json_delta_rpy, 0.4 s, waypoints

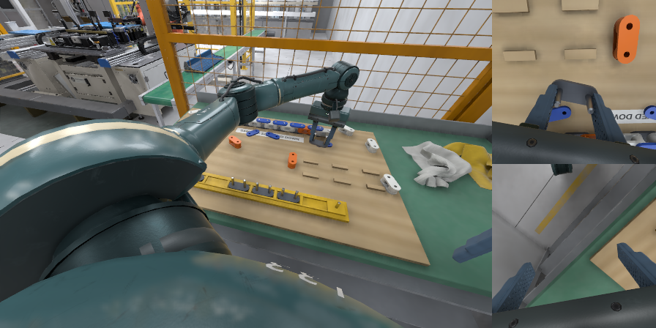R 394 -134 178, 0 0 -100, 0 100 0, 110. L 608 284 92, 1 0 -100, -34 94 0, 45. Base. Head 50 44. Camera 82 63 458, 46 55 -70, 77 -64 0

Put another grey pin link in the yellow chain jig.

{"right": {"position": {"x": -0.2, "y": -0.1, "z": -0.4}}, "left": {"position": {"x": -128.3, "y": -87.5, "z": 17.4}, "rotation": {"roll": -0.2, "pitch": 0.4, "yaw": 10.5}, "grip": 0.32}, "base": {"forward": -0.1, "left": -0.1, "turn_left": 0.0}}
